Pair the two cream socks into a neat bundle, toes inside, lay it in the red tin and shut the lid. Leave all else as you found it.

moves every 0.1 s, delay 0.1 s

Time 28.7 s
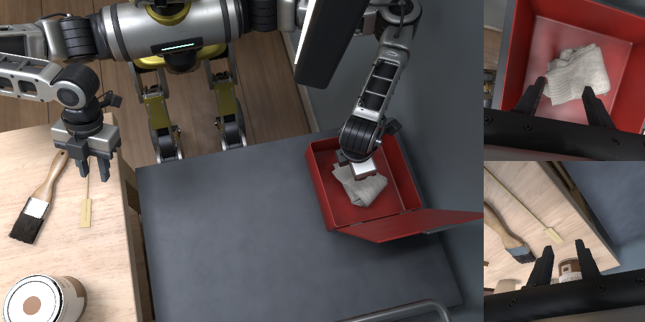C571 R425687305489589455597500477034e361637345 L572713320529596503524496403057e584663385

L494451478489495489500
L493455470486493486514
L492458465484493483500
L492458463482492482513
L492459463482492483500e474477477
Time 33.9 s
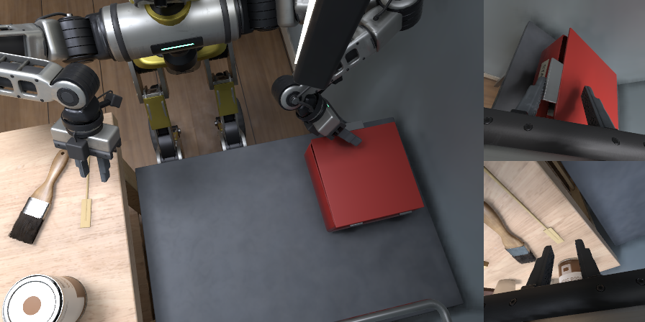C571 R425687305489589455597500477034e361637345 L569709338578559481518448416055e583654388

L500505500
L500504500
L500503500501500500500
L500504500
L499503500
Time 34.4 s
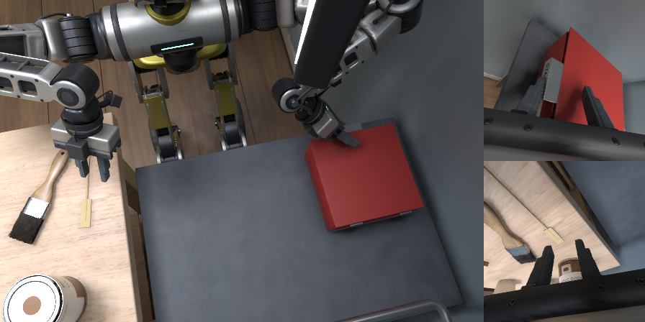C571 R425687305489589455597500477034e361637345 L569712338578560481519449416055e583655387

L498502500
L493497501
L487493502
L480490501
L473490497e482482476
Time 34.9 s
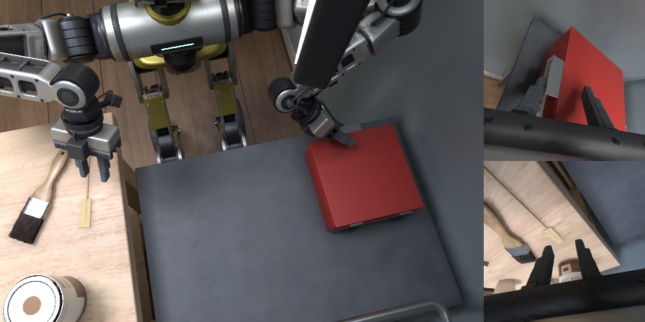C571 R425687305489589455597500477034e361637345 L566711339578560481518449416055e581654384

L466495491e471473466
L461501485e460471459
L458505481e456477457
L458506480e453483461
L459507480e454487467
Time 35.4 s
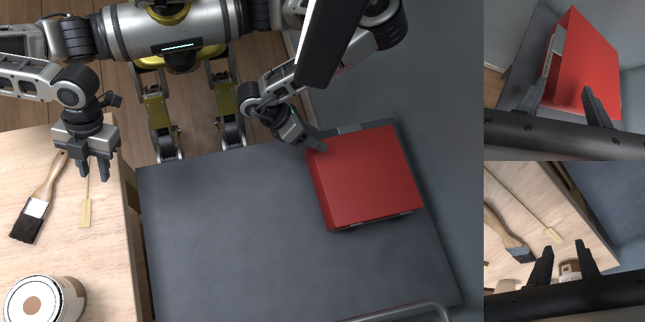C571 R425687305489588455597500477034e361637345 L547710333578559481518449416055e563642366

L462506482500500501500e461495473
L472505486e474501481
L483503491
L492501496
hold
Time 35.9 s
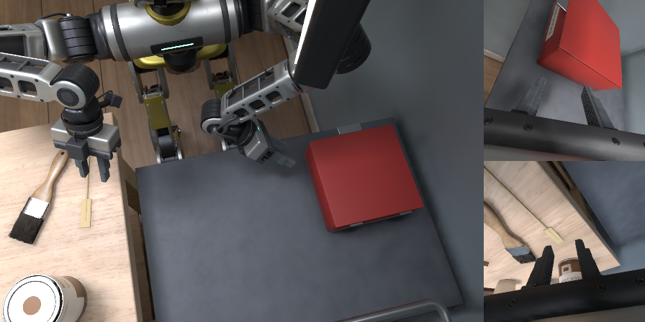C571 R425687305489589455597500477034e361637345 L530712325578560482519450416055e544640353

hold
hold
hold
hold
hold
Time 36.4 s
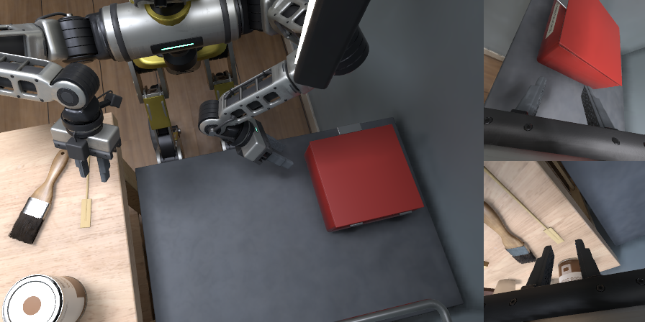C571 R425687305489589455597500477034e361637345 L529712325578560482519450416055e544640352

hold
hold
hold
hold
hold
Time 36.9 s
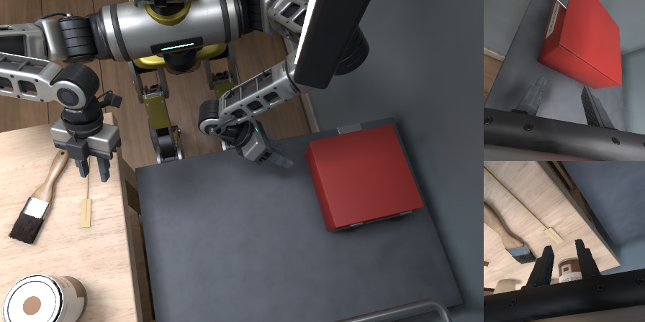C571 R425687305489589455597500477034e361637345 L529712325578560482519450416055e544640352

done
